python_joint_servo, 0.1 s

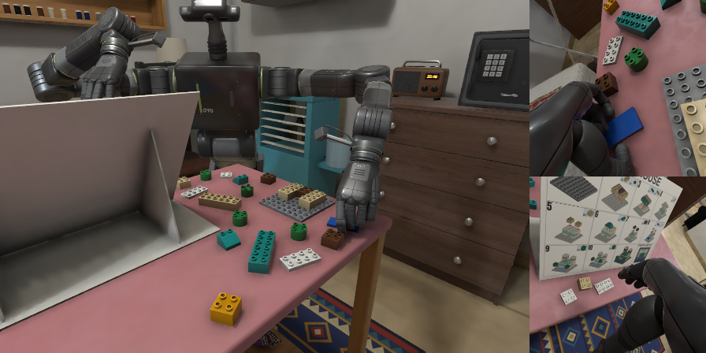R joints 109 45 -61 118 -111 103 -115, 527 -166 192, 0 0 -100, 100 0 0, 96, tips 15 -12 123, 21 106 124, 4 106 125, -13 107 122, -28 104 102. L joints 113 55 -107 75 100 -41 -6, 680 347 -4, 0 0 -100, -92 39 0, 26, tips 16 -19 106, 16 -75 107, 6 -44 74, -10 -40 66, -22 -39 60. Torso joints 101. Base. Camera 1223 198 317, -93 -3 -36, -3 100 0
right.servo_j([1.894, 0.784, -1.070, 2.064, -1.945, 1.790, -2.014])
right.gripper.move(0.096)
right.move_thumb(0.015, -0.012, 0.123)
right.move_index(0.021, 0.106, 0.124)
right.move_middle(0.004, 0.106, 0.125)
right.move_ring(-0.013, 0.107, 0.122)
right.move_little(-0.028, 0.104, 0.102)
left.servo_j([1.968, 0.954, -1.873, 1.305, 1.747, -0.722, -0.107])
left.gripper.move(0.026)
left.move_thumb(0.016, -0.019, 0.106)
left.move_index(0.016, -0.075, 0.107)
left.move_middle(0.006, -0.044, 0.074)
left.move_ring(-0.010, -0.040, 0.066)
left.move_little(-0.022, -0.039, 0.060)
torso.move(0.101)
base.move(0.000, 0.000, 0.000)

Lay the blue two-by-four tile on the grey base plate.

left.gripper.move(0.019)
left.move_thumb(0.016, -0.024, 0.106)
left.move_index(0.016, -0.070, 0.107)
left.move_little(-0.021, -0.039, 0.059)
base.move(0.000, 0.000, -0.001)
